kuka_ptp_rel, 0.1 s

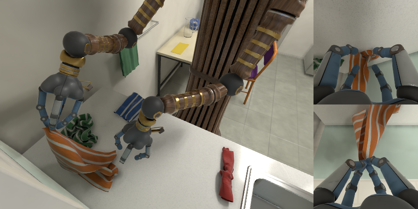R joints 38 41 -54 95 23 -74 -28, 902 -230 1242, 70 10 -71, 40 77 49, 0, tips 0 -7 178, 14 -1 180, 0 13 180, -13 -2 181. L joints -15 22 -9 83 5 -79 -51, 760 -44 1019, 38 -21 -90, -20 93 -30, 68, tips 0 44 179, 43 0 179, 0 -43 179, -43 0 179. Torso joints 636. Camera 936 250 1701, -53 -40 -75, -61 79 0

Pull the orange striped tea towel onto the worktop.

R: GRIP(0.0)
